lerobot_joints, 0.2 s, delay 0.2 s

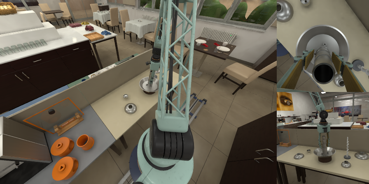R joints 48 41 116 11 23 -101, 513 -488 937, 6 5 -100, 68 -73 0, 72. Torso joints 202. Camera 37 156 1628, 48 -45 -76, -69 -73 0
{"j1.pos": 47.6, "j2.pos": 41.1, "j3.pos": 115.9, "j4.pos": 11.5, "j5.pos": 23.3, "j6.pos": -101.2, "grip.pos": 41, "t1.pos": 201.8}

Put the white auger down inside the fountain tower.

{"j1.pos": 47.6, "j2.pos": 38.5, "j3.pos": 115.7, "j4.pos": 10.3, "j5.pos": 26.2, "j6.pos": -99.9, "grip.pos": 41, "t1.pos": 201.8}
